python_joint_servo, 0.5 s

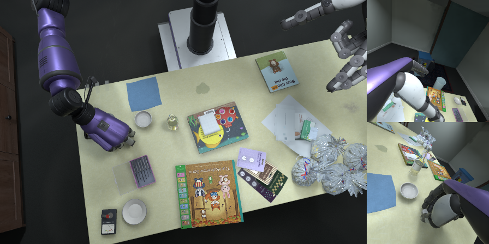R joints 15 50 -11 90 75 -67 -42, 704 -581 29, 0 -1 -100, 70 71 -1, 17, tips 26 58 218, 42 100 219, 11 101 219, -17 71 106, -38 70 96. L joints 62 23 -33 124 41 -95 99, 740 44 602, 22 -76 -61, -95 -31 3, 168, tips 26 19 216, 41 -182 218, 11 -183 219, -18 -70 116, -37 -68 105. Torso joints 534. Camera 985 -352 1157, -24 6 -97, 22 98 0
right.servo_j([0.269, 0.873, -0.189, 1.570, 1.307, -1.161, -0.740])
right.gripper.move(0.017)
right.move_thumb(0.026, 0.058, 0.218)
right.move_index(0.042, 0.100, 0.219)
right.move_middle(0.011, 0.101, 0.219)
right.move_ring(-0.017, 0.071, 0.106)
right.move_little(-0.038, 0.070, 0.096)
left.servo_j([1.090, 0.398, -0.579, 2.167, 0.721, -1.666, 1.725])
left.gripper.move(0.168)
left.move_thumb(0.026, 0.019, 0.216)
left.move_index(0.041, -0.182, 0.218)
left.move_middle(0.011, -0.183, 0.219)
left.move_ring(-0.018, -0.070, 0.116)
left.move_little(-0.037, -0.068, 0.105)
torso.move(0.534)

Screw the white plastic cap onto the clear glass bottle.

right.servo_j([0.284, 0.898, -0.176, 1.609, 1.321, -1.193, -0.701])
right.gripper.move(0.002)
right.move_thumb(0.027, 0.063, 0.217)
right.move_index(0.041, 0.098, 0.219)
right.move_middle(0.011, 0.098, 0.218)
right.move_ring(-0.018, 0.073, 0.103)
right.move_little(-0.037, 0.071, 0.095)
left.move_thumb(0.026, 0.018, 0.216)
left.move_little(-0.037, -0.069, 0.105)
